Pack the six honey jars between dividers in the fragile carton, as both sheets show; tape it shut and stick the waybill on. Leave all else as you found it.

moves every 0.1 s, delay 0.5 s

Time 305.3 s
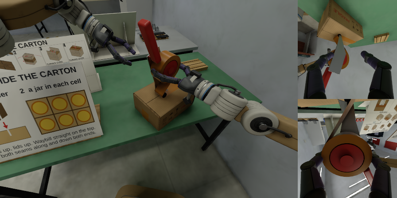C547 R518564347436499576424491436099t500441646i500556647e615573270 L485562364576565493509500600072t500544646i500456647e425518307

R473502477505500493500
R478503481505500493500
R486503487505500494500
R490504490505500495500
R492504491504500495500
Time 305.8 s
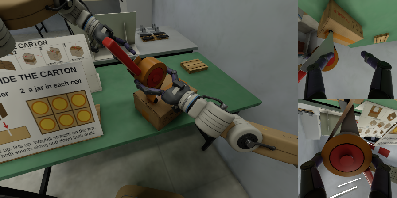C547 R504564335435499576424509436099t500440646i500556647e605578273 L485562364576565493509500600072t500544646i500456647e425518307

R492504492504500495500
R494503493505500494500
R494504493506500494500
R494506493506501494500
R495510495505501495500
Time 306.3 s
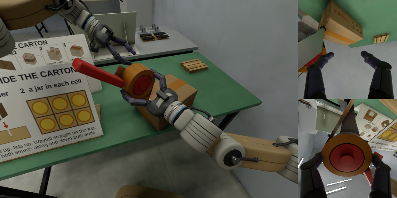C547 R495565327435499576426524437099t500441646i500556647e596583274 L485562364576565493509500600072t500544646i500456647e425518307

R497514496503500495500
R500519499502500497500
R502519500
R503522500
R503521500
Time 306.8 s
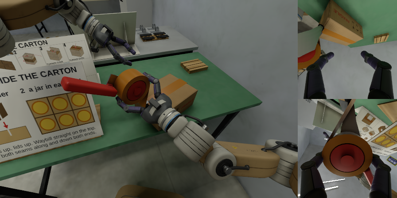C547 R491568324435499576429537440099t500441646i500557647e591587273 L485562364576565493509500600072t500544646i500456647e425518307

R502516500
R502510500
R502504501
R502500500501501499500
R496494495497501503500t500523499i500455496e494500502
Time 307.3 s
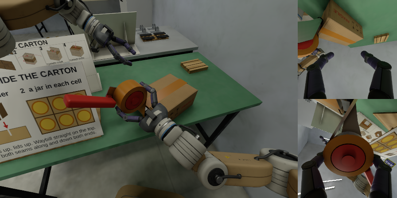C547 R489578322435500576431541440099t500444647i500559646e590591269 L485562364576565493509500600072t500544646i500456647e425518307

R489489490493500509500e486503501
R487477488492500512500e483502502
R491465490492500510500
R497453495493500508500
R501446499494500508500
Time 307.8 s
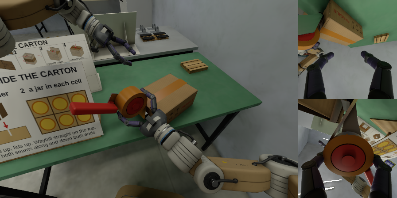C547 R489584323435500576431541441099t500444647i500559646e590594266 L485562364576565493509500600072t500544646i500456647e425518307

R503442500495500508500
R503443500495500507500
R502459499497500505500
R501481498
R501496498500500501500
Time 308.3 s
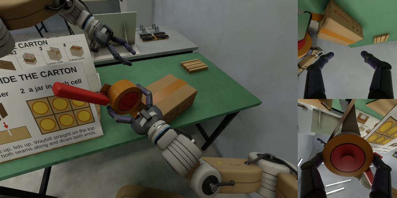C547 R485572319435500576426521437099t500443646i500558647e583593269 L485562364576565493509500600072t500544646i500456647e425518307

hold
hold
hold
hold
L501498497
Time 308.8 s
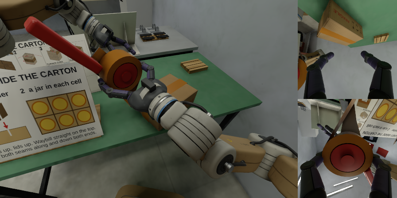C547 R485550320435500576424509436099t500442646i500558647e579585276 L485562364576565493509500600072t500544646i500456647e425518307

R501500497
hold
L501499497
R500498497
L501499497
R501499497504499497500e507495503 Lt500495500i500504500
R505499498514498489500 L502498497501499502500
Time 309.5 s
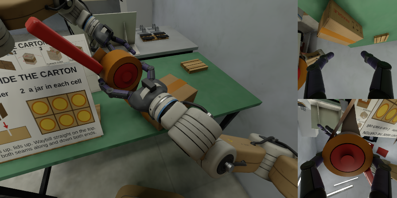C547 R486551320435499576424509436099t500442646i500558647e580585276 L485562364576565493509500600072t500544646i500456647e425518307

R507500499522496482500 L502497496501498503500t500495500i500504500
R508501498525494478500 L503496496500497504500t500496500i500505500
R507502496525492477500 L502497496500497504500t500499500i500502500
R507503495525491477500 L503497496500496505500t500492499i500513498
R507504495523491477500 L502498495499496505500t500498500i500503500
R508504495523490476500 L503499495499495505500
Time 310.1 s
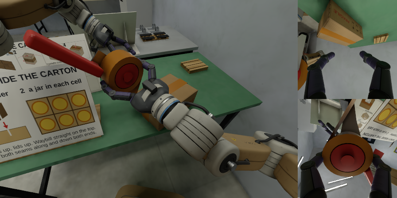C547 R487551320434496575427525436099t500442646i500558647e583583277 L486562364575566494508500600065t500540646i500459647e425518307

R509506495523489476500 L503500495499495505500t500503500
R510507494522488476500e528461499 L503499495499494505500i500498500
R512507495521488475500 L502500494498493506500t500501500
R514507495520488475500 L502500493499492506500
R516508495519487475500 L502501493499492506500
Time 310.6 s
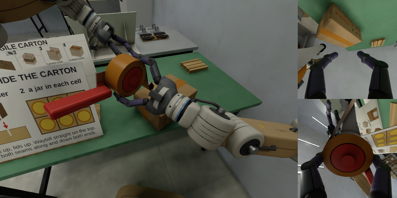C547 R489553318422495562456575451099t500442646i500558647e599572279 L486561363570571498501501600050t500534646i500467646e424515306

R518507495518487474500 L501502493499491506500
R521505496518487474500 L502503492498490507500
R524505496517486473500 L501504491498489507500
R527504496515486473500 L501504490499489506500
R530503497515486471500 L500505489500488506500
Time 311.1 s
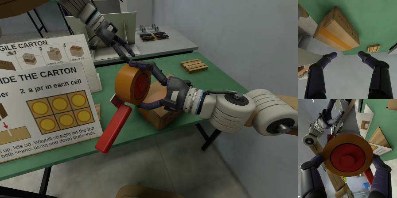C547 R495558315412511545503598482099t500443646i500558647e613553279 L487562362563578505489503599056t500537646i500464647e423513305

R532501497514486471500 L500506487500487506500
R535500496512486470500 L499506486501486506500
R539499496509487470500e494457488 L500507485501486505500
R543499495507487469500e490458488 L500508484502487504500
R547499494505487468500e486459488 L499510481502487502500e493500498
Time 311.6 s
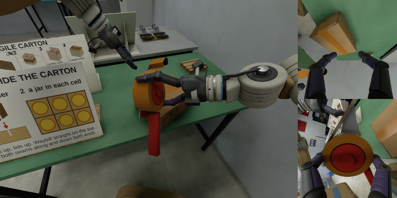C547 R505563313413538532544589514099t500443646i500558647e620534274 L487564359553584512472504596056t500537646i500464647e420513304

R553501493502488467500e482461489 L500512476502488501500e492498497
R556503492498490467500 L500514472502489500500
R560507491494492468500 L501516469501492499500
R560511489490495470500 L502517468500495497500
R559516487487497473500e474478499 L502518467498497497500
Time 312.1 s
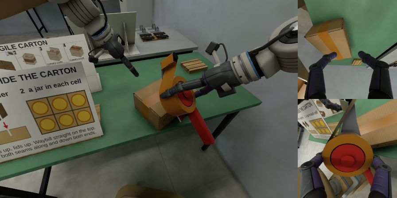C547 R525565312436573524574551544099t500442646i500558647e619513268 L487569353540588525450498586056t500537646i500464647e416514303

R550515487488499478500e474480499 L502516470497499497500
R528507492493500488500e483488500 L501508482
hold
R501499500
hold
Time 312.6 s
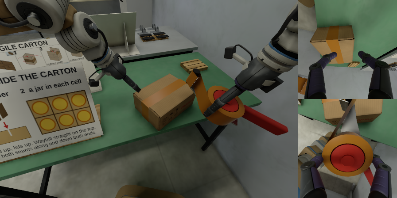C547 R560570307485598509582508557099t500442646i500558647e612498263 L488578338536587535435497576056t500537646i500464647e411515302

hold
R499498499501500499500
L499499500
R499498500500500499500
L499499500
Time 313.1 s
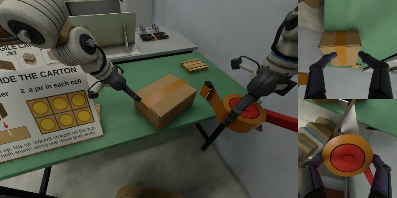C547 R570574304499600500582501557099t500442646i500558647e606492262 L488581332538587533435500576056t500537646i500464647e409517303

hold
hold
L500518499
L500539499
L500549499
